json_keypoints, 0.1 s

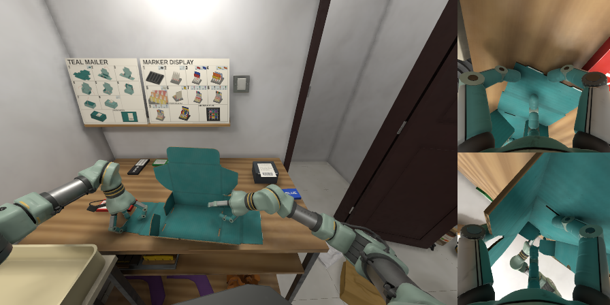R 545 -66 49, 49 69 -53, -86 46 -19, 69, tips 0 -43 145, 37 21 146, -37 22 146. L 574 284 4, -11 -8 -99, 78 60 -14, 48, tips 0 32 132, 27 -16 133, -28 -16 133. Base. Head -12 30. Camera 112 -18 559, 84 -18 -51, -21 -98 0
{"right": {"points": [486.7, -149.1, 113.1, 583.8, -86.8, 57.6, 506.7, -45.4, 40.7], "thumb": [0.0, -42.8, 145.0], "index": [36.7, 21.0, 145.8], "middle": [-36.7, 21.7, 145.7]}, "left": {"points": [587.3, 294.4, 122.5, 600.6, 304.9, -1.0, 547.5, 264.0, 8.3], "thumb": [0.0, 32.2, 132.5], "index": [27.3, -15.6, 132.9], "middle": [-27.6, -15.8, 132.6]}, "base": [0.0, 0.0, 0.000], "head": [-0.211, 0.528]}

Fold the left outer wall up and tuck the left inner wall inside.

{"right": {"points": [484.4, -149.8, 97.7, 589.6, -91.7, 44.3, 496.7, -41.4, 24.3], "thumb": [0.0, -38.9, 144.4], "index": [66.5, 29.4, 142.8], "middle": [-36.9, 21.9, 145.7]}, "left": {"points": [587.0, 290.7, 131.8, 599.7, 300.9, 8.2, 546.5, 260.1, 17.9], "thumb": [0.0, 32.1, 133.0], "index": [27.5, -15.9, 133.1], "middle": [-28.3, -15.8, 132.7]}, "base": [0.1, 0.0, 0.000]}
